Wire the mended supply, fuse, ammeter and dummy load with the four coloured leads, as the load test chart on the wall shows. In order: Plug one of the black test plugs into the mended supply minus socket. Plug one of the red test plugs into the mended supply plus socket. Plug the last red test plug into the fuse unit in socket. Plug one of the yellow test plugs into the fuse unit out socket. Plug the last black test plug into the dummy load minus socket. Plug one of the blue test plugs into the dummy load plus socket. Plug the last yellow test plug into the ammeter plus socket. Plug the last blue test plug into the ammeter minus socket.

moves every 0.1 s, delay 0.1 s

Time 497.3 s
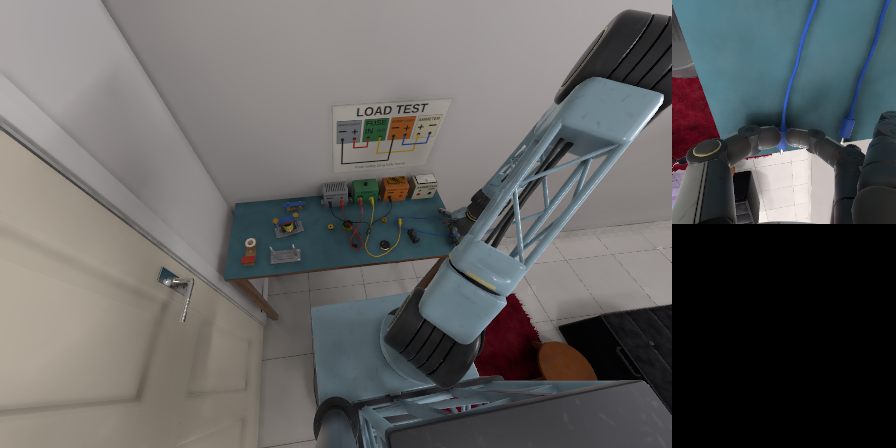C556 R628710383500599512499488599004t500484658i530623659m500511660r470602674e603534341

R498465501501490500500
R494460504502489499500
R488458509503490498500
R480454515505490497500
R473450519506491496500
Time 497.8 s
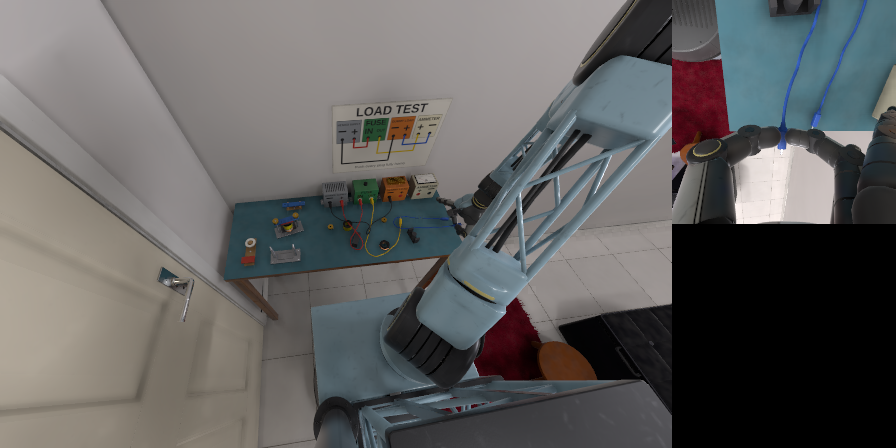C556 R623689387500599516481484597004t500484658i530622659m500511660r470602674e592520329

R470448521507491495500
R470447521508492495500
R470448521508492496500
R470448522508491496500
R470448522507491496500
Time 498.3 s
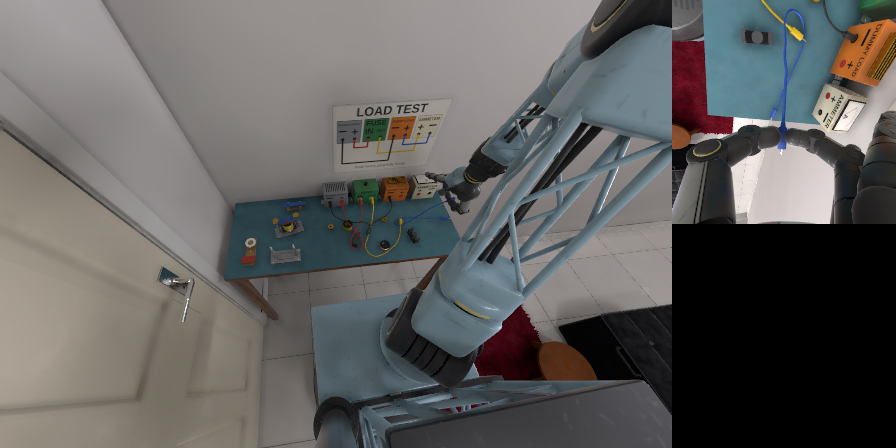C556 R608662398505595530465474590004t500484658i530622659m500511660r470602674e572507312

R470447521508491495500
R470447521508492496500
R470448521508492496500
R470448522508491496500
R470448522508491495500
